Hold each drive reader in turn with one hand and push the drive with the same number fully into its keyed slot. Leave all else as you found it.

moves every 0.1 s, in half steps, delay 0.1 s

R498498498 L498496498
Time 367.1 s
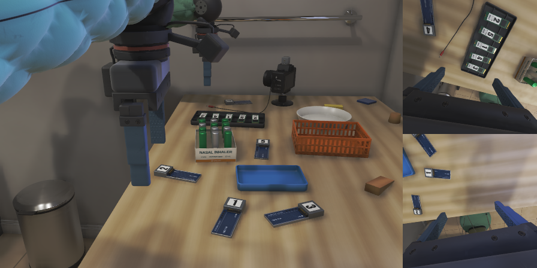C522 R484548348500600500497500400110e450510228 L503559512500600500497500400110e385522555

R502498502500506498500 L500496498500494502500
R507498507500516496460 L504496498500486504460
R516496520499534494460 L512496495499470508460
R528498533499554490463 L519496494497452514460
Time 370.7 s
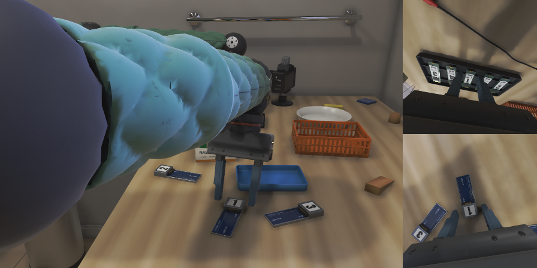C522 R514588382488594467406500534053e473511285 L521586509492590458599501483032e399528550

hold
hold
R498496498502500500460 L498496498500500500468
R498498498500500500460
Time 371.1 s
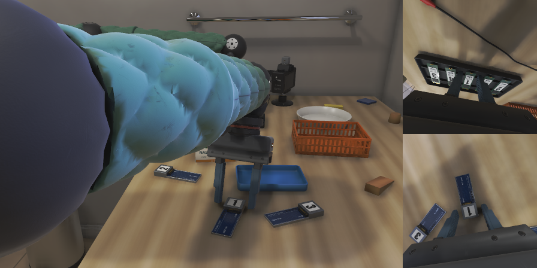C522 R514588382488594468406500534053e473511284 L521586509492590458599500483032e399528550

R498498498500500500460
hold
hold
R498496498500500500460
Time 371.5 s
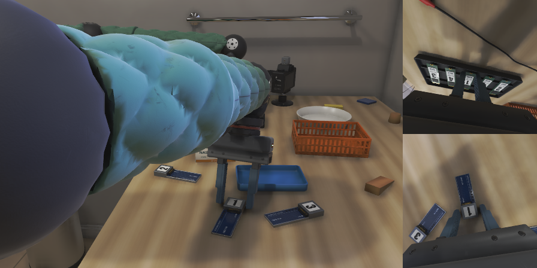C522 R514588382488594468406500534034e473511284 L521586509492590458599501483021e399528550

R498496498500500500490
R498496498500500500490
R498496498500500500490
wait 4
R498484498
R498468500500498500500 L498494498
R496442502500490500500 L498482498
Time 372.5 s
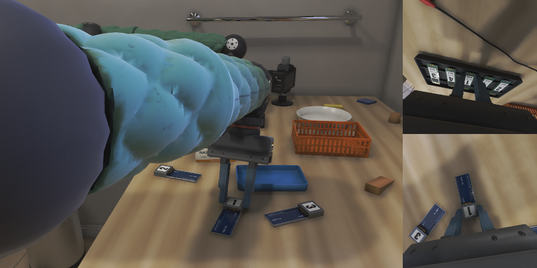C522 R514586382488594467406500534034e473510284 L521586509492590458599501483021e399528550

R495424507500480500500 L498466496502502500500
R489420513500460500500 L498442482502506500500
R486428520500442500500 L498420464500512500500
R483454526500430500500 L501406432500524500500
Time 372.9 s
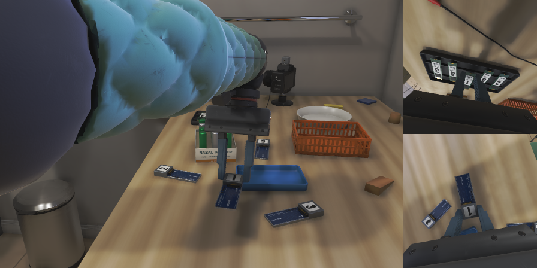C522 R513572385495594466401500513034e471501285 L521578507491591459598501481021e400526550

R483478528500426500500 L504408403500534500500e563476467
R483494528500420500500 L505422377500542500500e578476458
R483496528500420500500 L504440369500546500500e583476451
R481496528502420500500 L504466367500546502500
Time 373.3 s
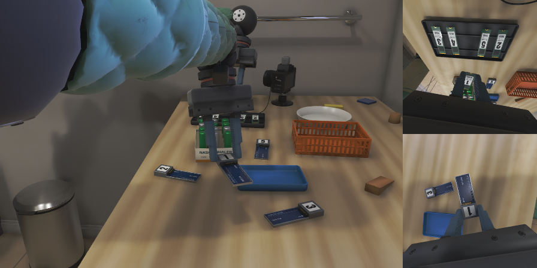C522 R510568390514594468408500460034e471498286 L522562487482591462590500457021e412520543

R481494530502420500500e500498498 L504484367500546502500
R481496528502420500500 L504496367500546500500
R481496530500422500500 L504498367500546498500
R481498528500422500500 L504498369500546500500e591502424
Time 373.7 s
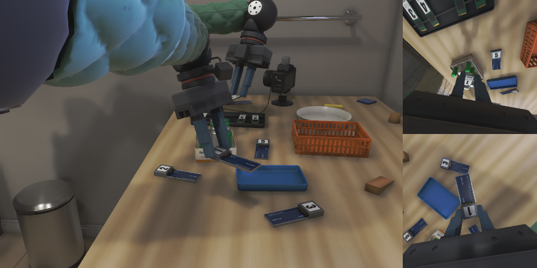C522 R506568397529594482446500416034e470497283 L523559459470591471571501429021e429518531

R483498528500422500500 L504496369500546500500e592496416
R483498526502426500500 L504496369500546500500e587498412
R484496524502434500500 L502496367500546500500e588500404
R488494517500450500500 L503498375500542500500e580500405
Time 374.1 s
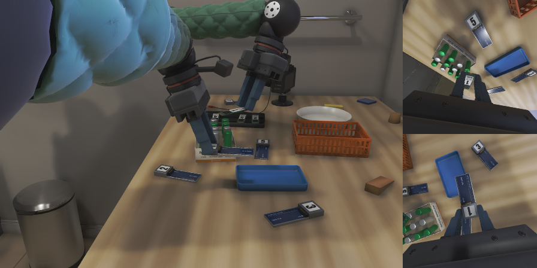C522 R503568403534594499497500400034e470499278 L524559432462591483543501410021e446517515

R491496511500470500500 L503504391500538498500e571504410
R493498507500486500500 L501518417500528498500e553516430
L499530448500518498500e535520452
R498498498500498500500 L498532478500508500500
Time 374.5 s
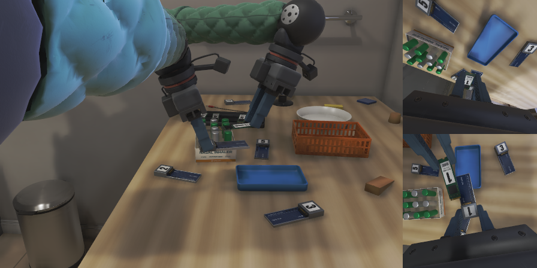C522 R502568405534594506517500401034e470500278 L525562412459591493520501402021e456517502

R498496498 L497524492
L500510498
hold
hold
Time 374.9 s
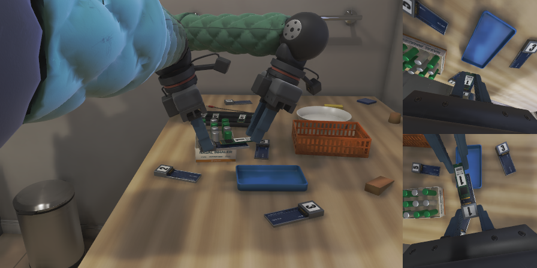C522 R502568405534594506517500401034e469500277 L525567410459591493518501402021e456519501

hold
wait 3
L496498500
hold
hold
